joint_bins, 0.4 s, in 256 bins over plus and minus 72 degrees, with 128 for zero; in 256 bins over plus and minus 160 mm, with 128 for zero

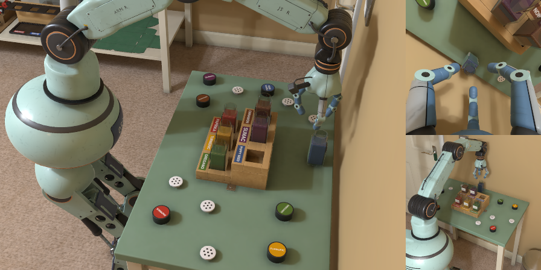R joints 13 46 59 2 69 -99, 611 -147 167, -2 0 -100, 9 100 0, 58, tips 0 -37 146, 32 19 146, -32 18 147. Torso joints 275. Base. Camera 318 -1093 954, 0 74 -67, 100 0 0

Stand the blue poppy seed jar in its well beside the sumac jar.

127 139 112 128 133 113 105 128 128 128 128 128 128 128 128 128 128 128 128 128
